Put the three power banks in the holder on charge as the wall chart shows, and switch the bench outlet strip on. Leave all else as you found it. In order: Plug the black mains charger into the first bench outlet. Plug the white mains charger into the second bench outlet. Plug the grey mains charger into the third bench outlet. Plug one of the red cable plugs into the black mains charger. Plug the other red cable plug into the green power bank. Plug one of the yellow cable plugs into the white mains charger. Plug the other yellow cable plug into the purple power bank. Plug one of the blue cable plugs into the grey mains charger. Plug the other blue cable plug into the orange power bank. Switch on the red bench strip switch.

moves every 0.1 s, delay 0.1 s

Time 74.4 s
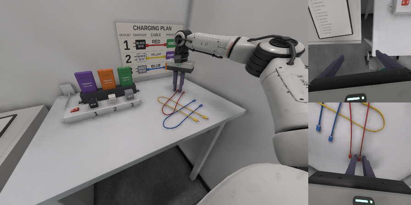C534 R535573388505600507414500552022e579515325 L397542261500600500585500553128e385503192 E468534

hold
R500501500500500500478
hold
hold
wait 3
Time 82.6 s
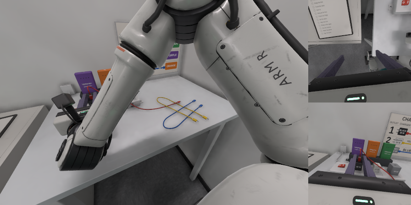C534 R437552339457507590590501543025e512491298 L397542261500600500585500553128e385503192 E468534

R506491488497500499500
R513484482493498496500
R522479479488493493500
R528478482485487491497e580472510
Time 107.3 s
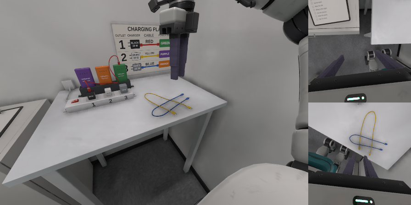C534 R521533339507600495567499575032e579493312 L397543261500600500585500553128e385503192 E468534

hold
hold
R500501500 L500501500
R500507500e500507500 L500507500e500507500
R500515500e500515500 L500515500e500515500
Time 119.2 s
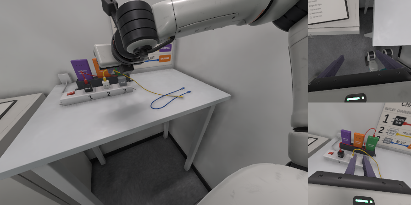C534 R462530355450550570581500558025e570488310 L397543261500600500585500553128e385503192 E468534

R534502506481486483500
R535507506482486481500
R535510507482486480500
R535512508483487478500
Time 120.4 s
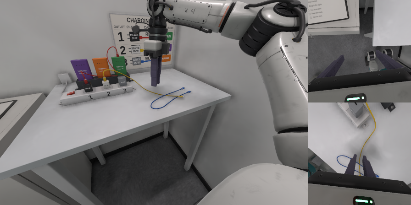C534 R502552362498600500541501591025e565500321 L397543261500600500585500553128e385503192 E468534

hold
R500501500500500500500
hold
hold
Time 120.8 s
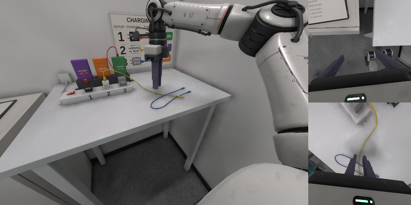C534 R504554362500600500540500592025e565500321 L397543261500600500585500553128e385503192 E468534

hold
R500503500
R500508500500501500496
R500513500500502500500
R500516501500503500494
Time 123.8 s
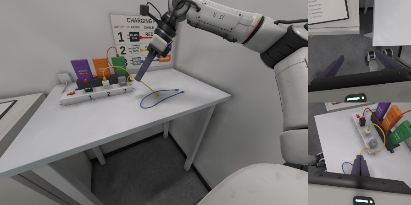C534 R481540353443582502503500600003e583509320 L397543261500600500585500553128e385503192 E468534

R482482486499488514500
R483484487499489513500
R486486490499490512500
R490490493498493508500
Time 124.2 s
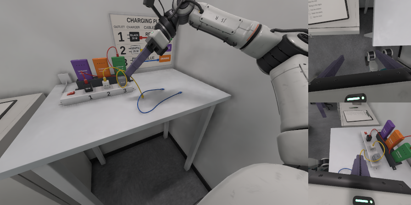C534 R474533347429569490485499599003e584513322 L397543261500600500585500553128e385503192 E468534

R494494496499496505500
R497497497
hold
hold
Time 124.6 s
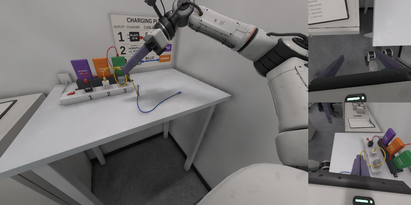C534 R472530345425564485480499598003e584515323 L397543261500600500585500553128e385503192 E468534

hold
hold
hold
hold
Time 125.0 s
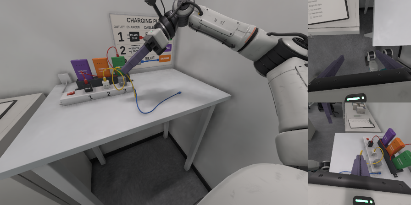C534 R472530345425564485480499598003e584515323 L397543261500600500585500553128e385503192 E468534

hold
hold
hold
hold
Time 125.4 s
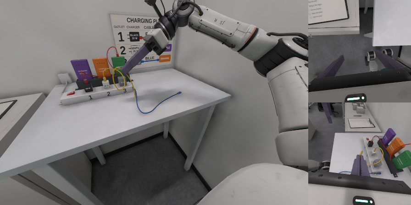C534 R472530345425564485480499598003e584515323 L397543261500600500585500553128e385503192 E468534

hold
R503499501499498503500
R506498501498495507500
R510497502497493511500
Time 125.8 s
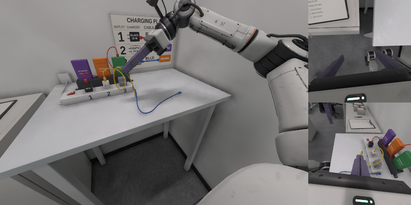C534 R472530346423562483478500598003e585516323 L397543261500600500585500553128e385503192 E468534

R513496502496491513500
R515496503495490514500
R514496503495490514500
R514496502494490514500
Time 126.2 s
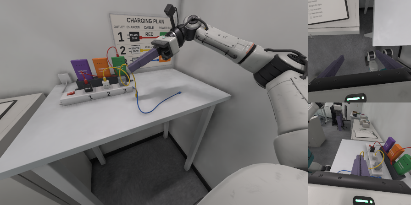C534 R478528347416544469465500594003e589524323 L397543261500600500585500553128e385503192 E468534

R514495502494490514500
R513496503494492513500
R511497502495493510500e498507502
R507497501496494507500
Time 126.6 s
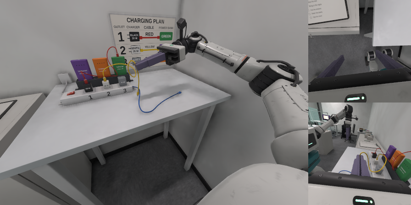C534 R484526348414523455453500588003e590531324 L397543261500600500585500553128e385503192 E468534

R504498500497496504500
hold
R501500500500500501500
R500500500
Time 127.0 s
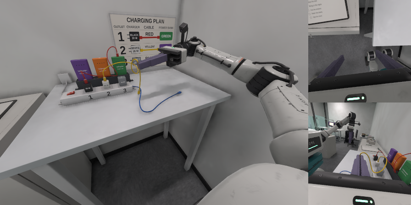C534 R486526348415517450449500586003e589533325 L397543261500600500585500553128e385503192 E468534

hold
hold
hold
hold
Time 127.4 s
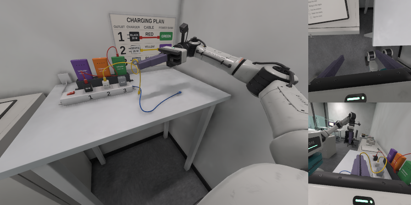C534 R486526348415517450449500586003e589533325 L397543261500600500585500553128e385503192 E468534

hold
hold
hold
hold
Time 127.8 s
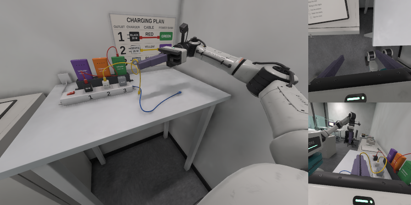C534 R486526348415517450449500586003e589533325 L397543261500600500585500553128e385503192 E468534

hold
hold
hold
hold
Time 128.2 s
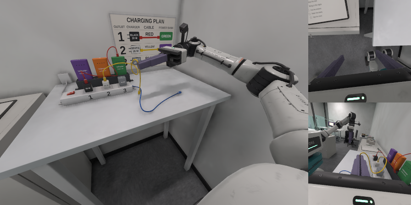C534 R486526348415517450449500586003e589533325 L397543261500600500585500553128e385503192 E468534

hold
R497500501502503495500
R494501502505507491500
R490502502507511486500
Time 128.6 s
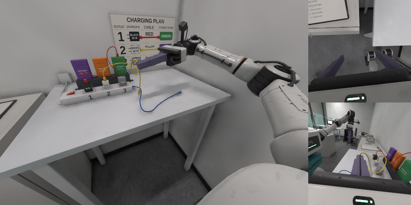C534 R485526348414522453452500588003e589532325 L397543261500600500585500553128e385503192 E468534

R489504503508514482500
R489503503507517482500
R491503503505521484500
R494503504503523487500
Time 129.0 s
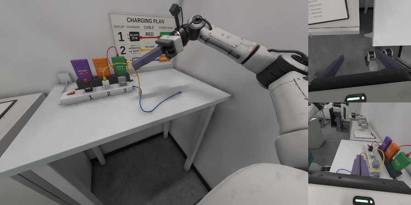C534 R480527349415548476473500596003e591525323 L397543261500600500585500553128e385503192 E468534

R495502504502524490500
R496502503500525492500e507482489
R498501503499526493500
R499501503499526495500
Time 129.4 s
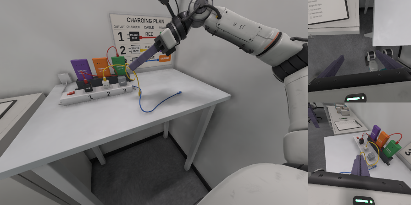C534 R478528351421560508510500600002e595518318 L397543261500600500585500553128e385503192 E468534

R499502502499526496500
R500502502499526497500
R501501503499527499500
R502501503499527500500
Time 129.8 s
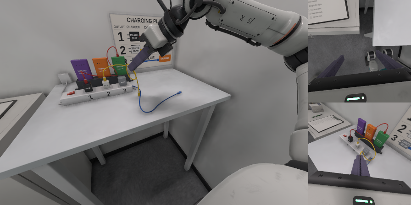C534 R478529352433565536547500588002e594510315 L397543261500600500585500553128e385503192 E468534

R502500502500526500500e483472492
R502500502500524500500
R502500502501521501500
R501501501500515501500
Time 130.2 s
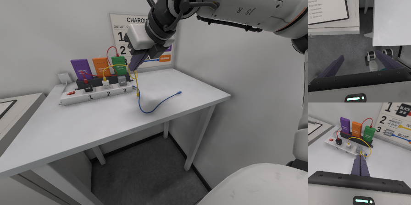C534 R479529353451564558576500565002e587499312 L397543261500600500585500553128e385503192 E468534

R501501500500509500500
hold
R500500500500501500500
hold
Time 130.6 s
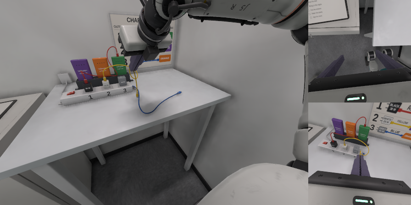C534 R479529353458564564583500555002e582494311 L397543261500600500585500553128e385503192 E468534

hold
hold
hold
hold
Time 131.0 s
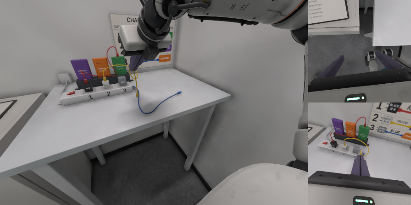C534 R479529353458564564583500555002e582494311 L397543261500600500585500553128e385503192 E468534

hold
hold
hold
hold
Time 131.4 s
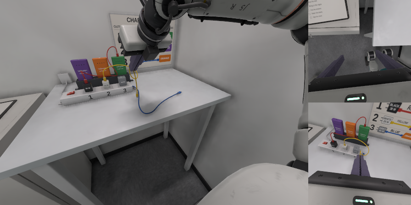C534 R479529353458564564583500555002e582494311 L397543261500600500585500553128e385503192 E468534

hold
R500506501496500498500
R499512502492501495500
R498519504488501492500
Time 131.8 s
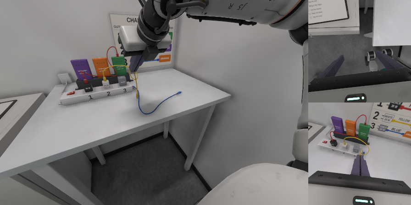C534 R479531353459568561583500555002e582494311 L397543261500600500585500553128e385503192 E468534

R498524504485501490500
R499527505484501490500
R499527505483501489500e473500509
R498527504483502489500
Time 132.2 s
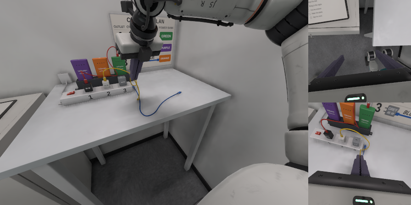C534 R478542355472585544584500554002e573494315 L397543261500600500585500553128e385503192 E468534

R497526504484502490500
R498526503484503490500
R498525502483504490500
R496524500484506491500
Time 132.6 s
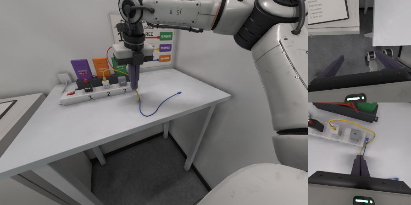C534 R477553357488597521586500550002e559496319 L397543261500600500585500553128e385503192 E468534

R493522498485508492500
R487516492490512495500
R481510487495516498500
R480505486498517499500
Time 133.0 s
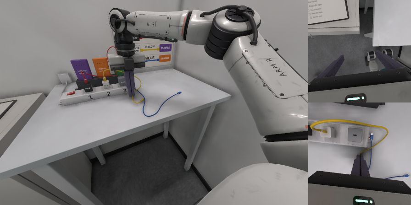C534 R473561354499600503593500537002e543502322 L397543261500600500585500553128e385503192 E468534

R482504488498515499500
R487503491499510500500
R492501494499506501500
hold
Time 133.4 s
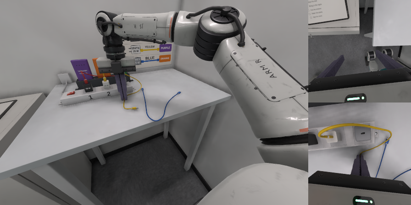C534 R466563350500600501598500518002e535502320 L397543261500600500585500553128e385503192 E468534

R499500500500501500500
hold
R500500500
hold
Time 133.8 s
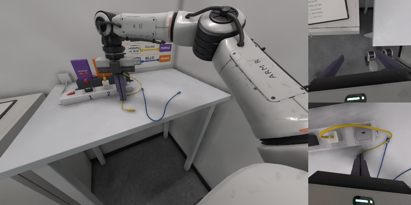C534 R466563349500600500599500516002e535502320 L397543261500600500585500553128e385503192 E468534

hold
hold
hold
R500500500500500500530
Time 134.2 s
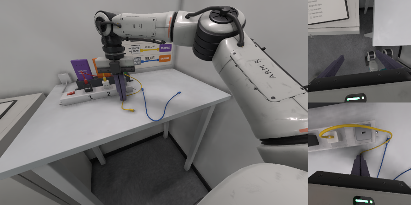C534 R466563349500600500599500516002e535502320 L397543261500600500585500553128e385503192 E468534

hold
hold
hold
R500499500
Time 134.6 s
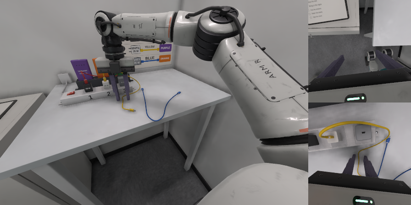C534 R466563349500600500599500516032e535502320 L397543261500600500585500553128e385503192 E468534

R501493498500498500500
R502485496499494500500
R505482491499488500500
R508484486498481499500
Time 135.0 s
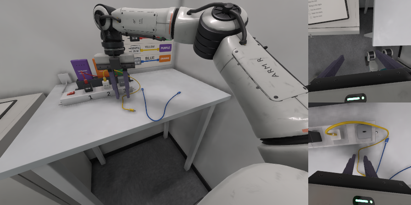C534 R466559348500600499597500523032e535501320 L397543261500600500585500553128e385503192 E468534

R510489483498476499500
R510495482498475499500e512495499
R510499482498475499500
R511500482498476498500
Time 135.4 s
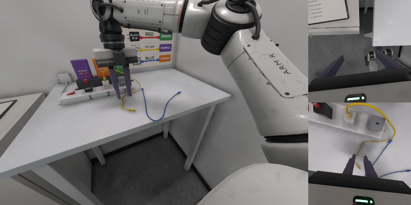C534 R470555340502600498583500555032e539499319 L397543261500600500585500553128e385503192 E468534

R511500482498476498500
R510500482498476498500
R509500483498477498500
R508500485498480498500
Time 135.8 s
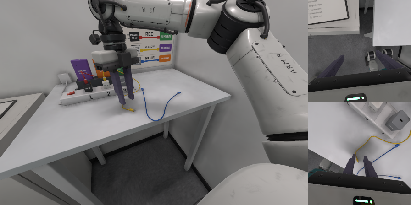C534 R475555333506600497557500582032e544498320 L397543261500600500585500553128e385503192 E468534

R506500490499486499500
R504500494499491499500
R502500497
hold
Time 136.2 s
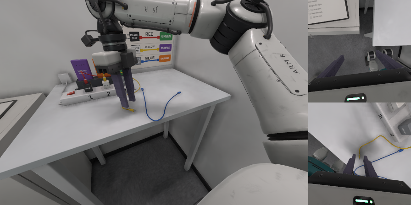C534 R477555329508600497540500591032e546499320 L397543261500600500585500553128e385503192 E468534

R500500499500500500500
hold
hold
R504491501500504501503 L504500501500494500500
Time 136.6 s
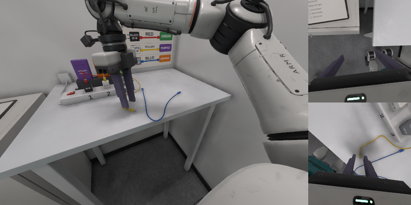C534 R477555328508600496540500592032e546499320 L397543261500600500585500553128e385503192 E468534

R510480501500508501509 L508500503501487500492
R516469502501512502500e515486491 L512500505501479501500
R519461502501516502515 L515500506501473501487
R521457502502517502500 L517500506501471501500
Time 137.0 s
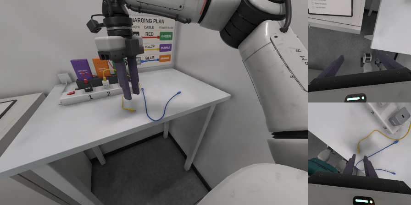C534 R482544329505600497553500585032e550495319 L401543263499600501569500572128e386501193 E468534

R521457502502517501521e515481484 L517499506501471501482e509486504
R521457502501517501500e512475477 L517500506501471501500
R521457502501517501507e510478478 L517500506501471501495
R519461501502515501500e507485483 L517500506500471501500
